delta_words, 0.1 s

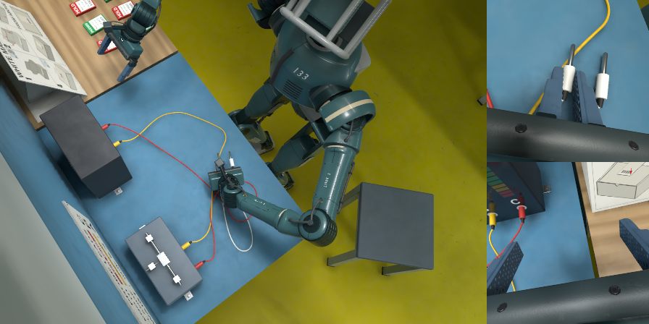R -306 1242 733, -56 72 -42, -60 0 80, 110. L 63 1407 453, -16 70 69, 97 -1 22, 12. Base. Camera 2227, 10 94 31, 99 -10 0

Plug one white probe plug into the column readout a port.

R right 0 L left 7 up 26 away 2 tipnear 3 ccw 1 close 12 B500500500
